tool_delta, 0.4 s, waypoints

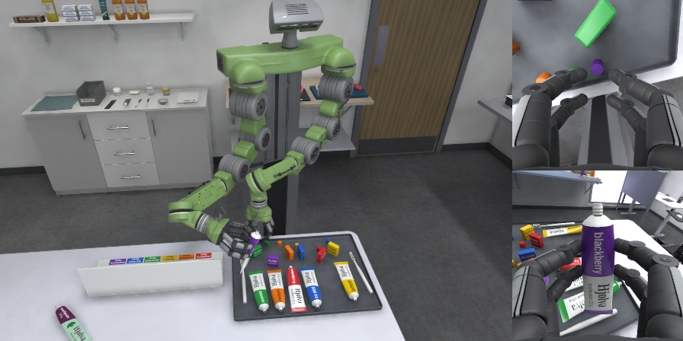R -29 817 815, 90 27 -35, -30 -21 -93, 31, tips 18 -23 146, 18 24 146, -18 26 146, -18 -26 146. L -2 959 1013, 0 100 0, -98 0 22, 24, tips 18 20 147, 18 -20 147, -18 -20 147, -18 20 147. Base. Camera 1005, -1 55 84, 100 1 0

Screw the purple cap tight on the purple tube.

R501500501500500500485t500512496i500484495m500481494r500519494 L499499524500501500499t500498500i500502500m500502500r500498500 B500500500
